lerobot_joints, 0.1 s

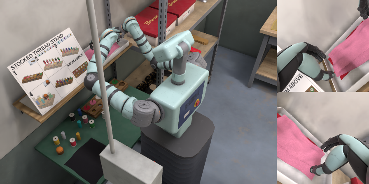R joints 58 13 6 94 52 -123 53, 602 -194 502, 24 6 -97, 97 2 25, 53, tips 12 6 104, 18 73 106, 3 72 105. L joints 94 25 -57 78 80 -108 101, 579 -22 528, 21 0 -98, -98 -2 -21, 40, tips 13 -13 105, 18 -65 105, 3 -66 106. Torso joints 401. Base. Camera -491 890 1544, 45 -54 -71, -78 -62 -2
{"right_j1.pos": 58.4, "right_j2.pos": 13.5, "right_j3.pos": 5.8, "right_j4.pos": 93.8, "right_j5.pos": 52.3, "right_j6.pos": -122.8, "right_j7.pos": 53.2, "right_grip.pos": 66, "right_thumb_x.pos": 12.4, "right_thumb_y.pos": 6.4, "right_thumb_z.pos": 104.3, "right_index_x.pos": 17.5, "right_index_y.pos": 72.6, "right_index_z.pos": 105.6, "right_middle_x.pos": 3.2, "right_middle_y.pos": 72.3, "right_middle_z.pos": 105.4, "left_j1.pos": 93.5, "left_j2.pos": 25.3, "left_j3.pos": -57.2, "left_j4.pos": 78.2, "left_j5.pos": 79.9, "left_j6.pos": -107.8, "left_j7.pos": 101.3, "left_grip.pos": 49, "left_thumb_x.pos": 12.9, "left_thumb_y.pos": -13.0, "left_thumb_z.pos": 104.5, "left_index_x.pos": 18.2, "left_index_y.pos": -65.0, "left_index_z.pos": 105.0, "left_middle_x.pos": 3.3, "left_middle_y.pos": -65.8, "left_middle_z.pos": 105.6, "t1.pos": 401.4, "forward.pos": 0.0, "left.pos": 0.0, "turn_left.pos": 0.0}

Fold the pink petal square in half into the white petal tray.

{"right_j1.pos": 57.9, "right_j2.pos": 13.7, "right_j3.pos": 5.5, "right_j4.pos": 90.6, "right_j5.pos": 52.1, "right_j6.pos": -121.0, "right_j7.pos": 51.9, "right_grip.pos": 66, "right_thumb_x.pos": 12.4, "right_thumb_y.pos": 6.4, "right_thumb_z.pos": 104.3, "right_index_x.pos": 17.5, "right_index_y.pos": 72.2, "right_index_z.pos": 105.5, "right_middle_x.pos": 3.3, "right_middle_y.pos": 72.3, "right_middle_z.pos": 105.3, "left_j1.pos": 93.5, "left_j2.pos": 25.4, "left_j3.pos": -57.2, "left_j4.pos": 78.2, "left_j5.pos": 79.9, "left_j6.pos": -107.8, "left_j7.pos": 101.3, "left_grip.pos": 49, "left_thumb_x.pos": 13.0, "left_thumb_y.pos": -12.8, "left_thumb_z.pos": 104.5, "left_index_x.pos": 18.1, "left_index_y.pos": -65.1, "left_index_z.pos": 105.0, "left_middle_x.pos": 3.3, "left_middle_y.pos": -65.9, "left_middle_z.pos": 105.6, "t1.pos": 401.4, "forward.pos": 0.1, "left.pos": 0.0, "turn_left.pos": 0.0}
